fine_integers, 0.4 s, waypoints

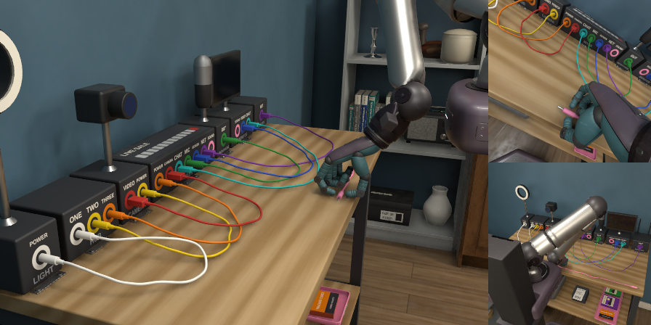R 337 35 797, 0 19 -98, 100 -1 0, 9, tips 17 30 106, 18 64 107, 6 43 74, -10 40 66, -21 39 60. Base. Camera 184 998 1196, 33 -89 -32, -94 -35 0
33658,3475,79681,-21307,-21157,-1992,911,1745,2964,10642,1789,6415,10730,638,4336,7432,-996,4014,6570,-2080,3878,5967,0,0,0

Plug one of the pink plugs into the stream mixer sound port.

33604,3433,79385,-21312,-21162,-1991,330,1766,3406,10679,1791,6016,10823,634,4340,7508,-1000,4014,6562,-2100,3900,5930,24,3,-1
